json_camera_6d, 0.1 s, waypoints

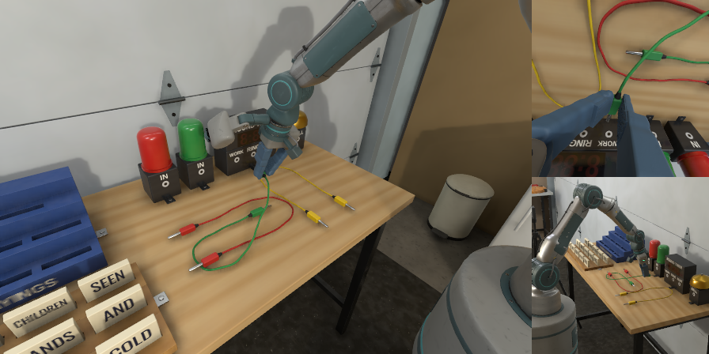R -16 -13 735, -27 68 68, -87 13 -48, 13. Base. Camera 471, 4 -84 -55
{"arm": {"position": [-0.016, -0.013, 0.735], "rotation": [0.417, 0.718, -0.558, -0.867, 0.130, -0.481], "gripper": 0.013}, "base": [0.000, 0.000, 0.000]}

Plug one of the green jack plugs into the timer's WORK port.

{"arm": {"position": [-0.040, -0.020, 0.780], "rotation": [0.565, 0.710, -0.420, -0.750, 0.230, -0.620], "gripper": 0.000}, "base": [0.001, 0.001, 0.000]}
